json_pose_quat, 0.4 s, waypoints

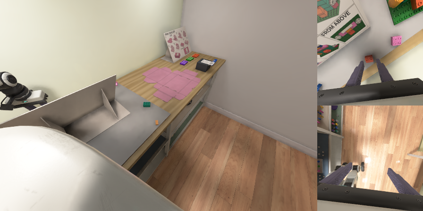R 331 -361 306, 0 0 -100, -16 -99 0, 128. L 185 794 64, 11 14 -98, -76 65 1, 44. Base. Head 30 46. Camera 140 40 563, 60 35 -72, 50 -87 0
{"right": {"position": [0.331, -0.361, 0.306], "rotation": [0.000, 0.997, -0.083, -0.001], "gripper": 0.128}, "left": {"position": [0.185, 0.794, 0.064], "rotation": [0.078, -0.418, 0.904, 0.041], "gripper": 0.044}, "base": [0.000, 0.000, 0.000], "head": [0.522, 0.801]}

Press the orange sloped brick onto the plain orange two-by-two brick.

{"right": {"position": [0.331, -0.362, 0.307], "rotation": [0.001, 0.997, -0.083, -0.001]}, "left": {"position": [0.189, 0.796, 0.058], "rotation": [0.081, -0.434, 0.896, 0.043]}, "head": [0.520, 0.801]}
